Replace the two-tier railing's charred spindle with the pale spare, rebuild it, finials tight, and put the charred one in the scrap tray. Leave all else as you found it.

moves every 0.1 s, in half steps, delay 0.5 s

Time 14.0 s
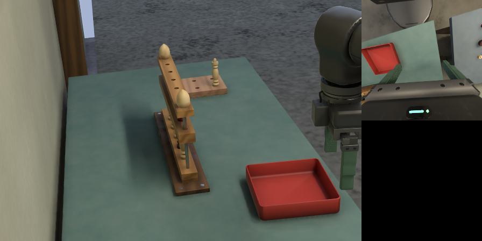C527 R558633463500600500499500400110e638532485

hold
B501497500
B502491501
B504482502
B507472503
B509463504
R499500504 B511456504
B512450505
B513444505
B514440506
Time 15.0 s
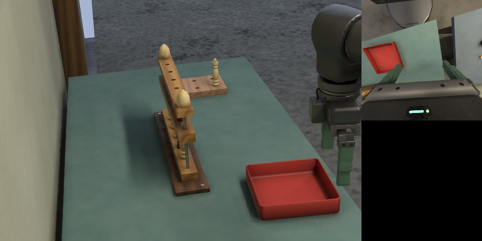C527 R557632468500600500499500400110e637532488

B516437506
B516435507
B516434507
B516435507
B516438506
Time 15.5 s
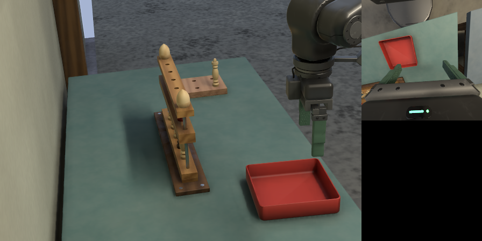C527 R551633493500600500501500400110e631532513

B514441506
B513445505
B512451505
B511458504
B508466504
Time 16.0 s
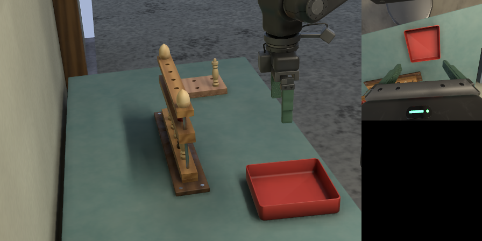C527 R542633527500600500504500400110e622532549

B506474503
B504483502
B502492500
hold
hold
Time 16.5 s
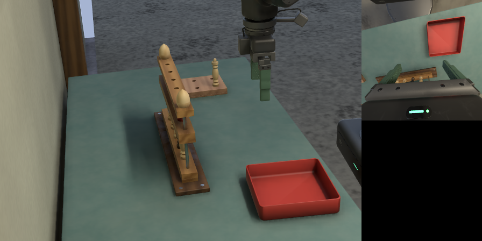C527 R535633552500600500506500400110e614532577

hold
hold
hold
E512509
E538527
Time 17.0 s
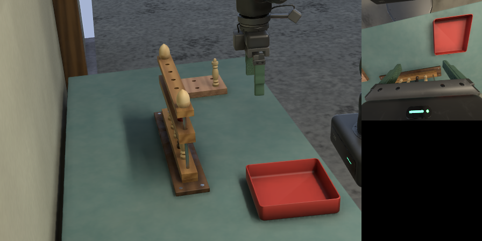C527 R533633558500600500506500400110e611532585

E568547
E585559
E581556
E555539
hold
hold
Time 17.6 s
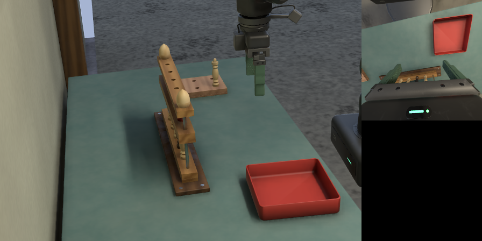C527 R533633558500600500506500400110e611532585

hold
hold
hold
hold
R500488498500514500500
